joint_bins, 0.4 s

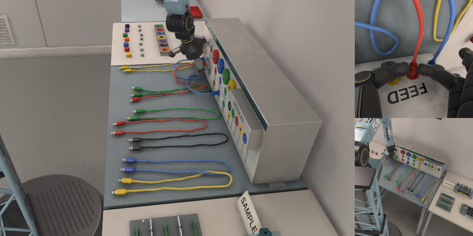R joints 6 76 -2 94 -34 -25 -38, 820 -42 900, 53 15 -84, 29 89 34, 12, tips 0 -19 159, 30 94 176, 0 16 161, -30 95 177. Torso joints 858. Camera 35 -1026 1566, 44 65 -62, 84 -54 3

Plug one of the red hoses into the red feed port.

124 129 125 133 132 119 124 27 128 127 127 128 139 122 128 130 127 128 142 121 128
